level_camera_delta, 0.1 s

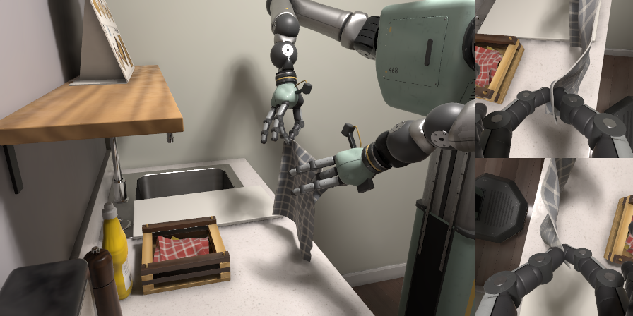R 146 264 912, 7 92 -39, -84 -16 -53, 0, tips 0 1 142, 23 78 145, 0 11 149, -23 78 145. L 192 326 730, -50 62 61, 86 27 43, 0, tips 0 5 146, 23 -77 146, 0 -9 147, -23 -77 145. Base. Camera 1465, 0 33 94, 100 1 0

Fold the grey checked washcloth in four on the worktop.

R510513500493501500500t500521487i500500500m500454466 L512497493494506497501t500471481i500500500m500542470r500500500
